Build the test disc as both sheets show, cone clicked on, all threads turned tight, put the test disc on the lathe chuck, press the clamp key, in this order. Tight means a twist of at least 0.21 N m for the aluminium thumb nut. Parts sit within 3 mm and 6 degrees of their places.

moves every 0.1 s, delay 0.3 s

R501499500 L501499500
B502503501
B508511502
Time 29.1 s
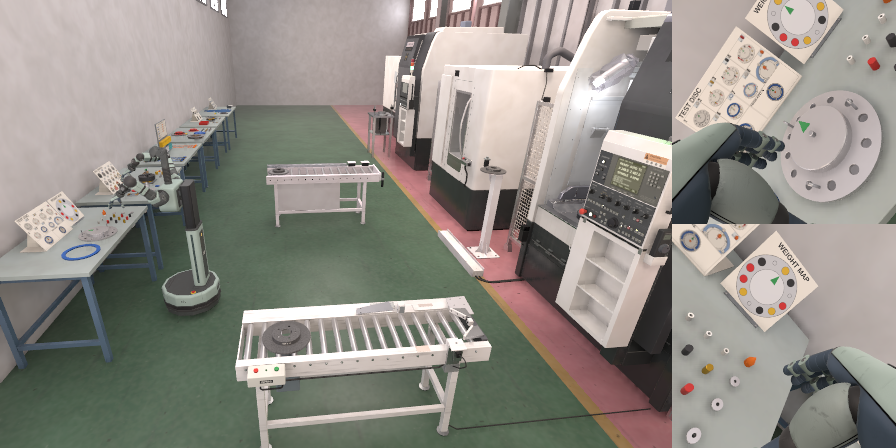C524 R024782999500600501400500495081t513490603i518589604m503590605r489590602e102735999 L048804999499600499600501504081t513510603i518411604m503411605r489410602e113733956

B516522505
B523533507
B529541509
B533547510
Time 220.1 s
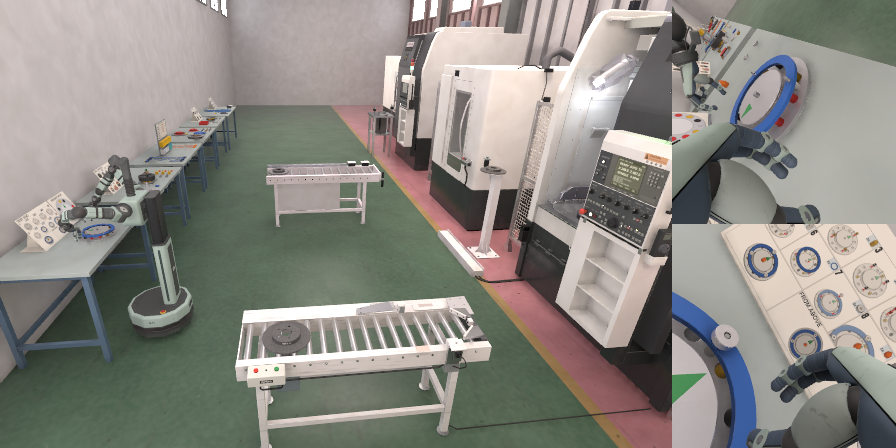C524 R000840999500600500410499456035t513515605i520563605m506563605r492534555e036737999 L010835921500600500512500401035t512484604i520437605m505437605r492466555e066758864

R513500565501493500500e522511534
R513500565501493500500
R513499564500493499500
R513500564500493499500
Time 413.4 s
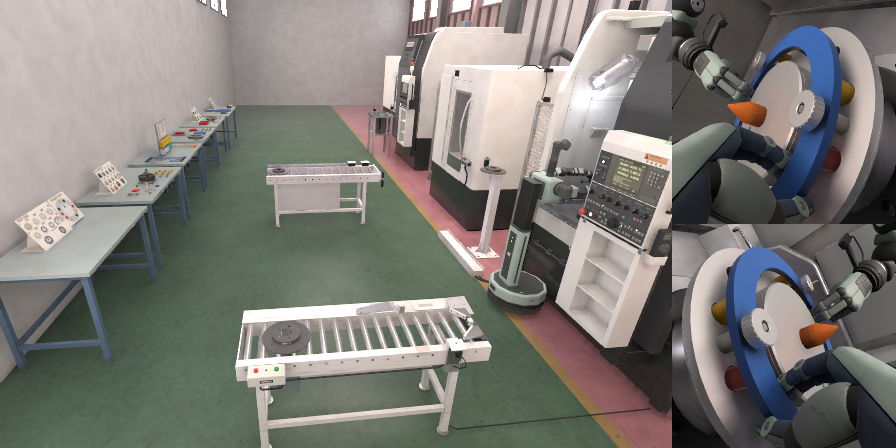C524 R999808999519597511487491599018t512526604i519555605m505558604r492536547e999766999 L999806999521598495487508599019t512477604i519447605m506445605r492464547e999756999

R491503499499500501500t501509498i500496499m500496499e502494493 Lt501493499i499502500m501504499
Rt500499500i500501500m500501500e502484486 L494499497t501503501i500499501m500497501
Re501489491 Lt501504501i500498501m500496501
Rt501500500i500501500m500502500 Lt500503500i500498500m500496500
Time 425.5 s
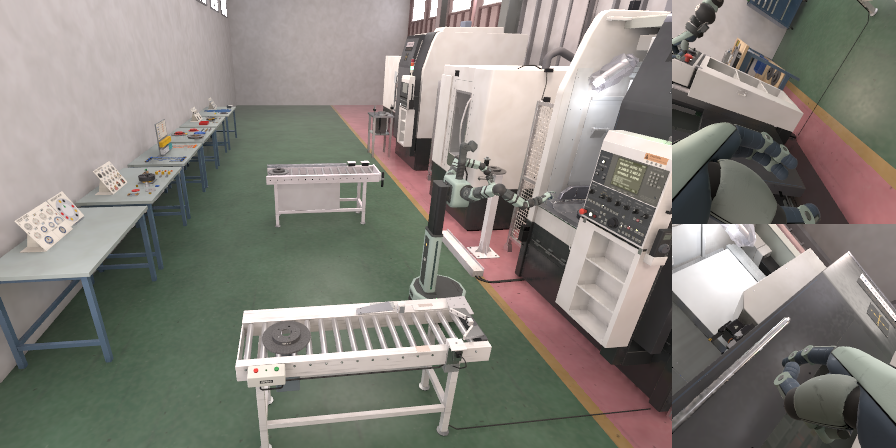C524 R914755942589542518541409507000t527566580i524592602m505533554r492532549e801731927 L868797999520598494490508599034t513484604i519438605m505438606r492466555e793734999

B507448484
B507444483
B507441482
B508439481
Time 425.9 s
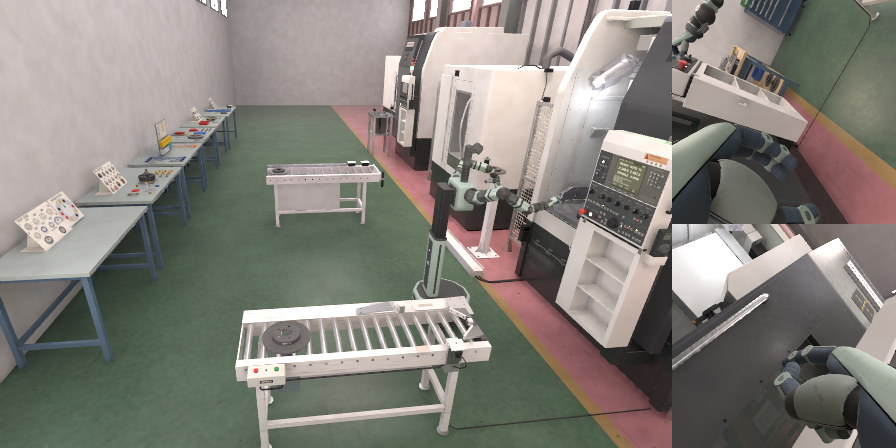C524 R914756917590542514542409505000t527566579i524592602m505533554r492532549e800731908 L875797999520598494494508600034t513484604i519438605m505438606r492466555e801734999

B508437481
B508436481
B508436480
B508437480
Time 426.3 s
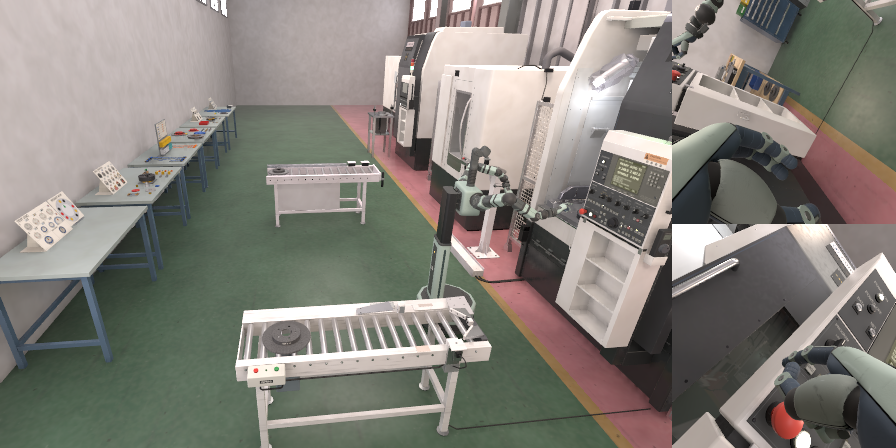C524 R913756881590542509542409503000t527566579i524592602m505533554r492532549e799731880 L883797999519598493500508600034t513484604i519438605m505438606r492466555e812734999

B508438481
B507440482
B507443483
B507447484
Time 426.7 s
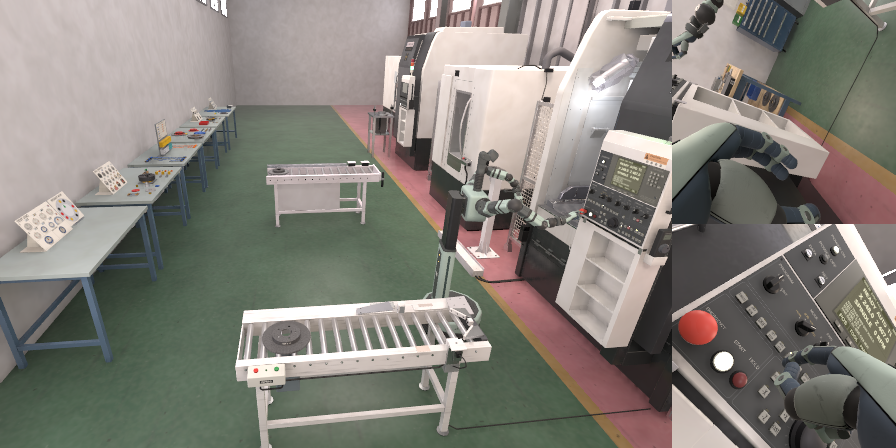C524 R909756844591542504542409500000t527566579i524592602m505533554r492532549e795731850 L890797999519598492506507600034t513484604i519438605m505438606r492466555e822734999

B506451485
B506455486
B505460488
B504467489
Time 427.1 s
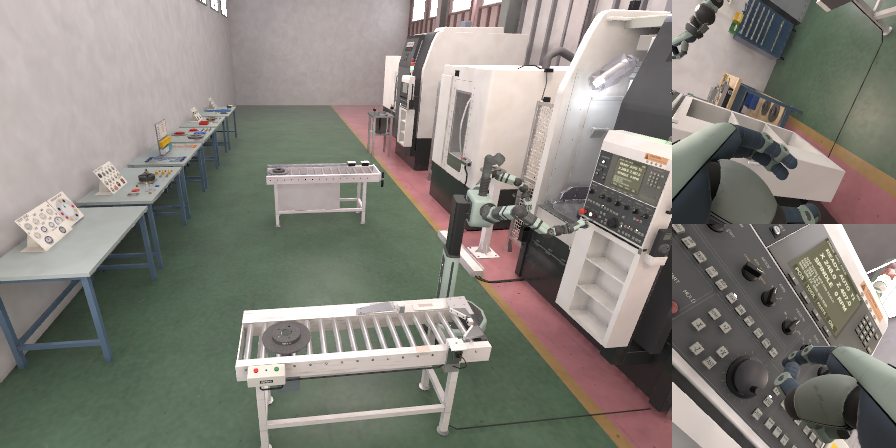C524 R904756812591542499542409498000t527566579i524592602m505533554r492532549e790731823 L893797981518598491511507599034t513484604i519438605m505438606r492466555e829734999

B504473491
B503479494
B502486496
B501493498
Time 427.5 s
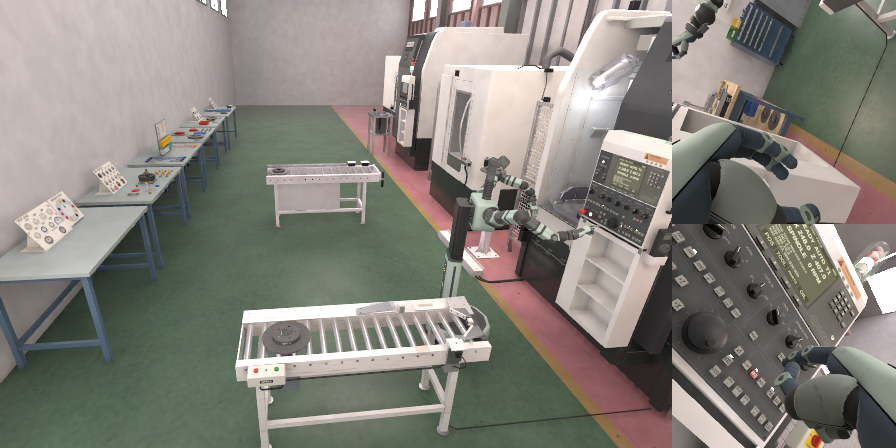C524 R899756790591542496542409496000t527566579i524592602m505533554r492532549e786731804 L895797959518598490515507599034t513484604i519438605m505438606r492466555e833734999

hold
hold
hold
hold
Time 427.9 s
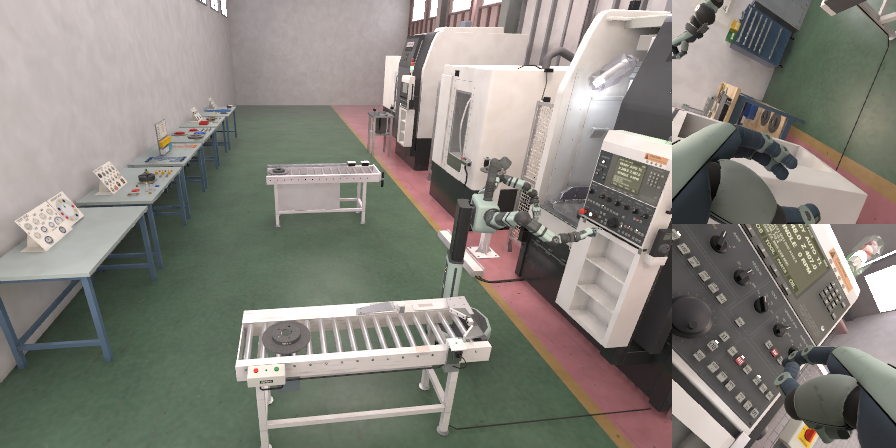C524 R898756783591542495542409496000t527566579i524592602m505533554r492532549e784731797 L895797953518598490516507599034t513484604i519438605m505438606r492466555e835734999

hold
R509499501
R519498504
R526498506
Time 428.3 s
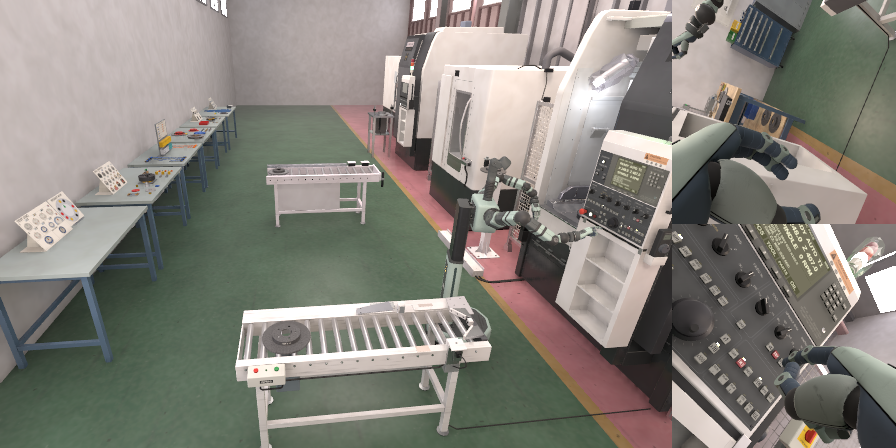C524 R898756784591542495542409496000t527566579i524592602m505533554r492532549e785731797 L895797953518598490516508598034t513484604i519438605m505438606r492466555e835734999

R529498507
R532498507
R534497507
R534498506
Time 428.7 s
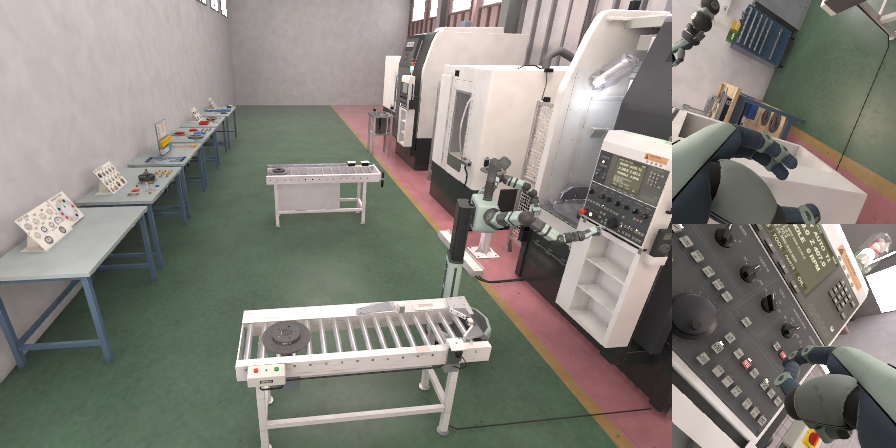C524 R907755785591542495542409496000t527566579i524592602m505533554r492532549e791732798 L895797953518598490516507599034t513484604i519438605m505438606r492466555e835734999

R532498506
R529498505500500500500
R525498505
R521499504
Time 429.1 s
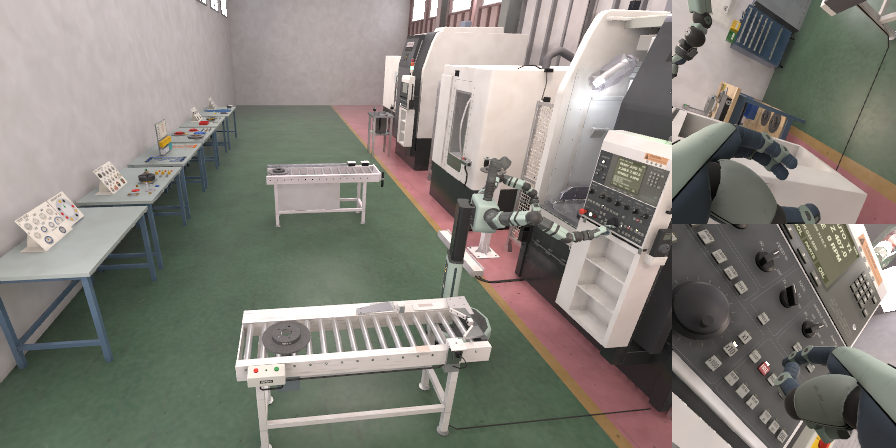C524 R923755788591542495542409496000t527566579i524592602m505533554r492532549e806733803 L895797953518598490516507599034t513484604i519438605m505438606r492466555e835734999

R517499503
R513499502
R510499502
R506499501
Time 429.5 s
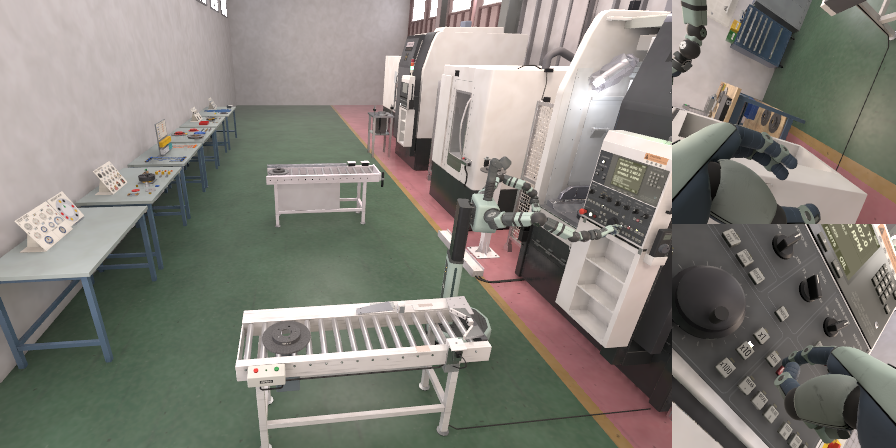C524 R934755790591542496542409497000t527566579i524592602m505533554r492532549e816738808 L895797953518598490516507599034t513484604i519438605m505438606r492466555e835734999

R503499501i500499501
R501499501i499500501
R499500501i499500500
R493500500i499502500
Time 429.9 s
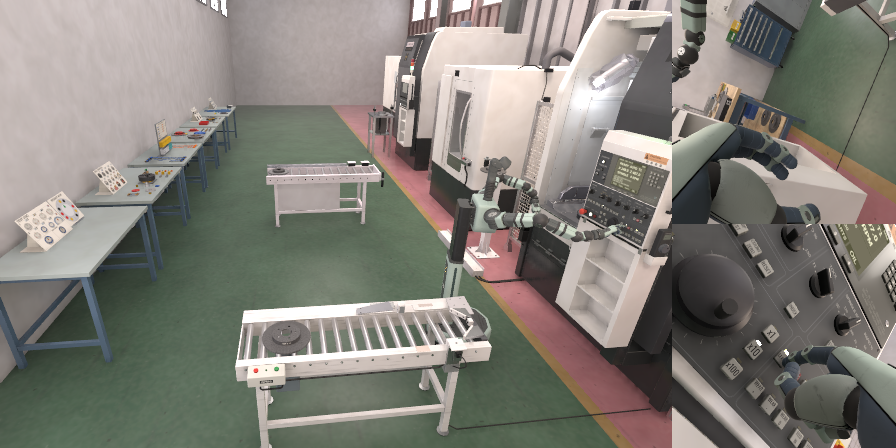C524 R939755790591542495542409497000t527566579i525592602m505533554r492532549e821741811 L895797953518598490516508599034t513484604i519438605m505438606r492466555e835734999

R484499499
R472499498i500501500
R461498496
R452497494
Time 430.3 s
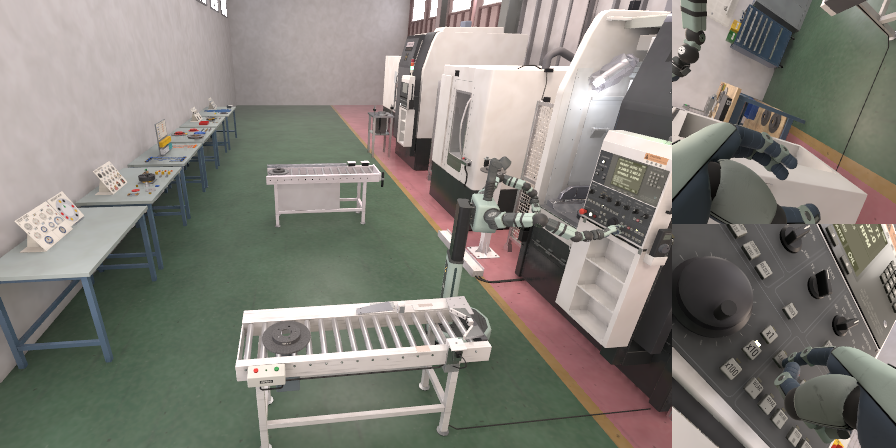C524 R937755790591542495542409497000t527566579i524592602m505533554r492532549e821740810 L895797953518598490515508599034t513484604i519438605m505438606r492466555e835734999

R448498494e457490481
R451499496
R457500496
R466500497
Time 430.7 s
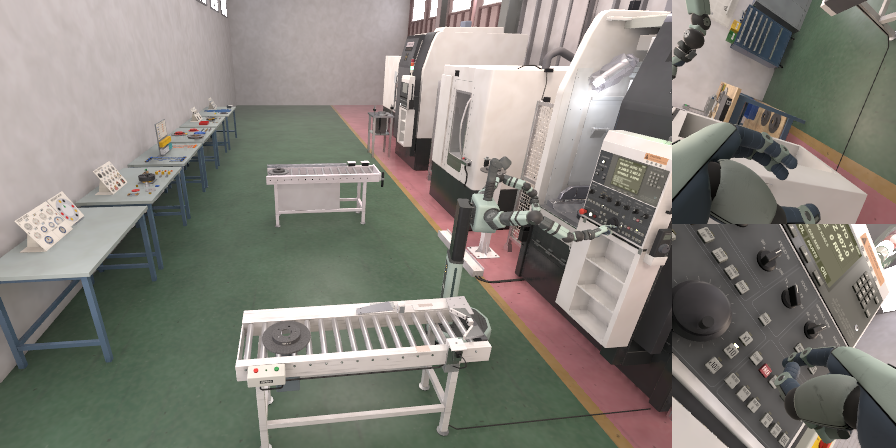C524 R920754788591542495542409496000t527566579i524593602m505533554r492532549e807733804 L895797953518598490516508598034t513484604i519438605m505438606r492466555e834734999

R475500498
R486499500
R494499501
hold
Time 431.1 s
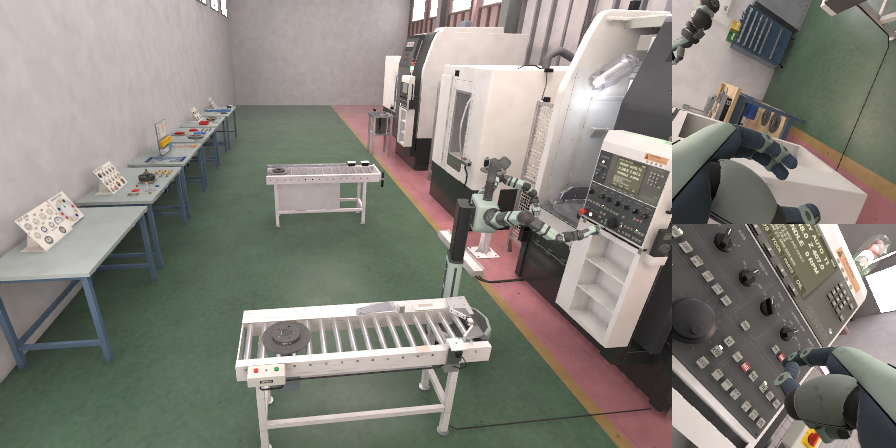C524 R903755786591542495542409496000t527566579i524593602m505533554r492532549e790731798 L895797953518598490516507599034t513484604i520438605m505438606r492466555e835734999

hold
hold
hold
hold
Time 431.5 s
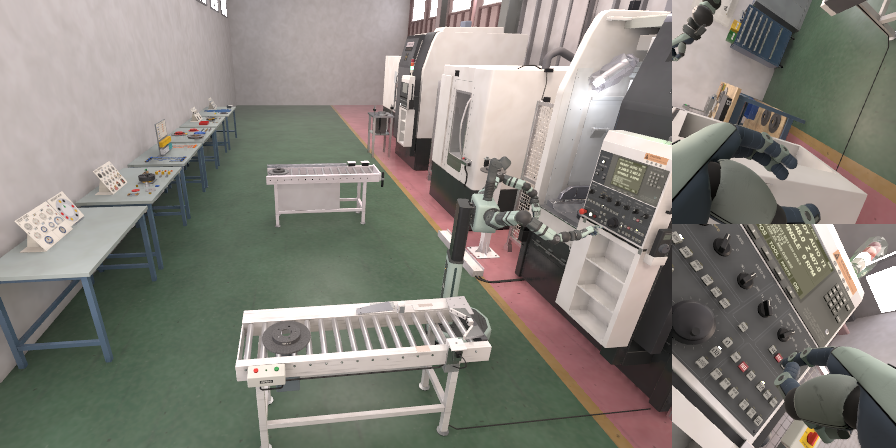C524 R901755786590542495542409496000t527566579i524593602m505533554r492532549e786731797 L895797953518598490515508599034t513484604i519438605m505438606r492466555e835734999

R498498501
hold
hold
hold
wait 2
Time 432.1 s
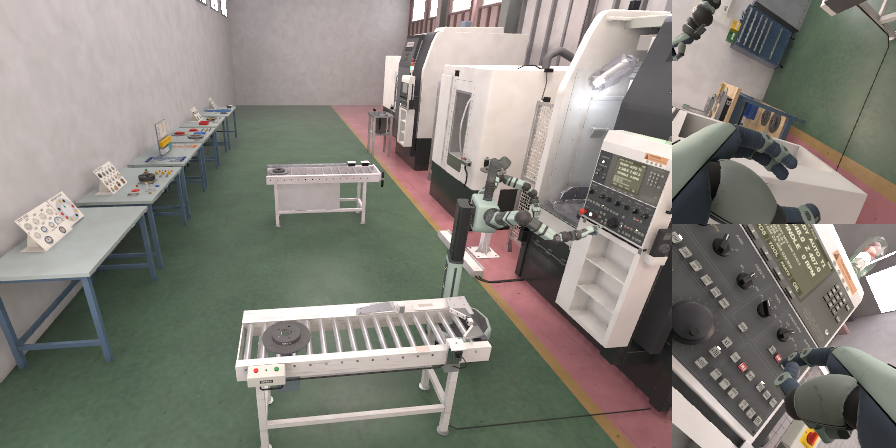C524 R901754786590542495542409496000t527566579i524593602m505533554r492532549e786731797 L895797953518598490516507599034t513484604i519438605m505438606r492466555e835734999

hold
hold
hold
hold
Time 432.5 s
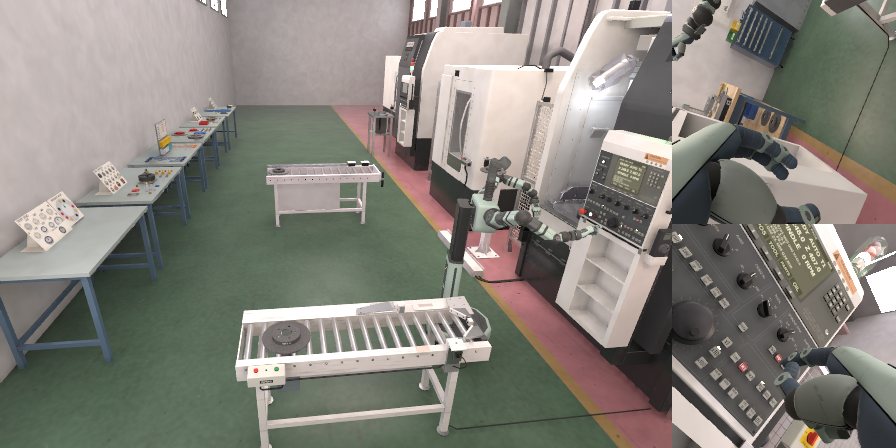C524 R901754786590542495542409496000t527566579i524593602m505533554r492532549e786730797 L895797953518598490516507599034t513484604i519438605m505438606r492466555e835734999

hold
hold
hold
hold
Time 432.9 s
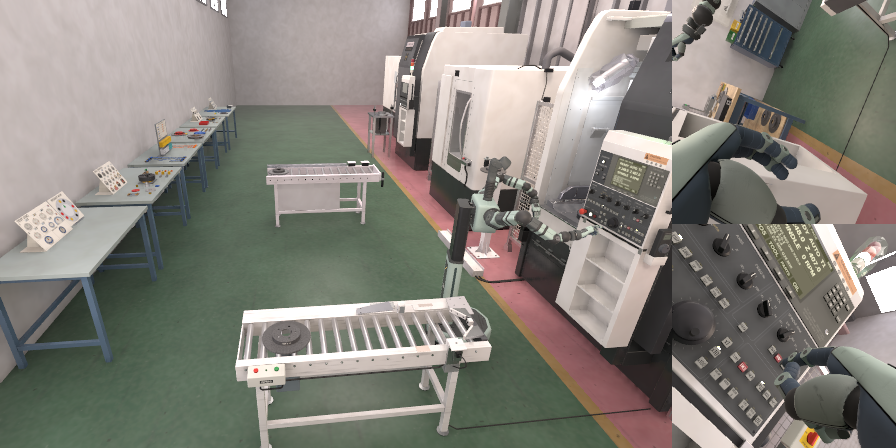C524 R901754786590542495542409496000t527566579i524593602m505533554r492532549e786730797 L895797953518598490516507599034t513484604i519438605m505438606r492466555e835734999

done
